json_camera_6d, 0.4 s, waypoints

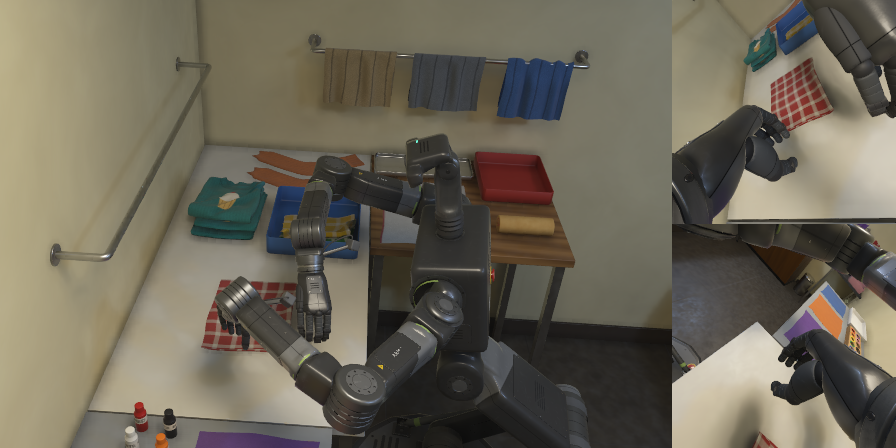R -38 240 1638, -5 83 55, 18 55 -82, 32, tips 15 23 124, 21 70 125, 4 70 125, -13 71 122, -28 73 109. L -204 252 1607, -4 83 55, 18 55 -82, 32, tips 15 -23 124, 21 -70 125, 4 -71 125, -13 -71 121, -27 -73 109. Base. Camera 1246, 4 -83 -55
{"right": {"position": [-0.038, 0.240, 1.638], "rotation": [0.982, -0.062, 0.177, 0.182, 0.548, -0.816], "gripper": 0.032, "thumb": [0.015, 0.023, 0.124], "index": [0.021, 0.070, 0.125], "middle": [0.004, 0.070, 0.125], "ring": [-0.013, 0.071, 0.122], "little": [-0.028, 0.073, 0.109]}, "left": {"position": [-0.204, 0.252, 1.607], "rotation": [0.983, -0.064, 0.173, 0.179, 0.550, -0.815], "gripper": 0.032, "thumb": [0.015, -0.023, 0.124], "index": [0.021, -0.070, 0.125], "middle": [0.004, -0.071, 0.125], "ring": [-0.013, -0.071, 0.121], "little": [-0.027, -0.073, 0.109]}, "base": [0.000, 0.000, 0.000]}

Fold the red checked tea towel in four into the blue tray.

{"right": {"position": [-0.039, 0.240, 1.638], "rotation": [0.982, -0.064, 0.176, 0.182, 0.546, -0.818], "gripper": 0.032, "thumb": [0.015, 0.023, 0.124], "index": [0.021, 0.071, 0.125], "middle": [0.004, 0.070, 0.125], "ring": [-0.013, 0.071, 0.122], "little": [-0.027, 0.073, 0.109]}, "left": {"position": [-0.205, 0.252, 1.607], "rotation": [0.983, -0.065, 0.172, 0.179, 0.548, -0.817], "gripper": 0.032, "thumb": [0.015, -0.023, 0.124], "index": [0.021, -0.071, 0.126], "middle": [0.004, -0.071, 0.125], "ring": [-0.013, -0.070, 0.121], "little": [-0.027, -0.073, 0.109]}, "base": [0.065, -0.075, -0.185]}
